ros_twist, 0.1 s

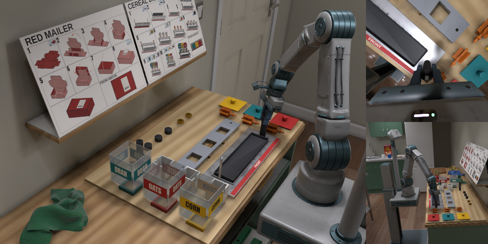R 371 -244 106, 13 13 -98, 72 -69 0, 25. Base. Camera -115 1111 967, 46 -71 -54, -82 -57 4

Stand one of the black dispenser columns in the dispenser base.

twist: {linear: {x: 0.000, y: 0.000, z: 0.000}, angular: {x: 0.00, y: 0.00, z: 0.00}}
gripper: {position: 0.042}
cmd_vel: {linear: {x: 0.000, y: 0.000}, angular: {z: 0.00}}
